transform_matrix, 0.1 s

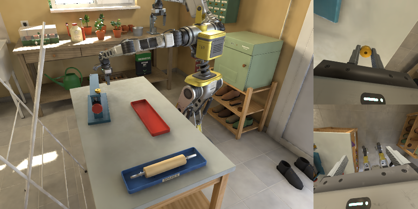R 436 31 412, 0 0 -100, 0 -100 0, 110. L 439 534 52, -1 0 -100, 98 -20 -1, 31. Base. Camera -916 1178 720, 66 -55 -51, -64 -77 0
right matrix: 1.000 -0.001 0.002 0.436 -0.001 -1.000 0.001 0.031 0.002 -0.001 -1.000 0.412; gripper: 0.110
left matrix: 0.202 0.979 -0.007 0.439 0.979 -0.202 -0.002 0.534 -0.003 -0.007 -1.000 0.052; gripper: 0.031
base: 0.000 0.000 0.000

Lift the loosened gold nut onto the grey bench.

right matrix: 1.000 -0.001 0.002 0.436 -0.001 -1.000 0.000 0.031 0.002 0.000 -1.000 0.412
left matrix: 0.303 0.953 0.001 0.440 0.953 -0.303 0.001 0.531 0.001 0.001 -1.000 0.026; gripper: 0.000
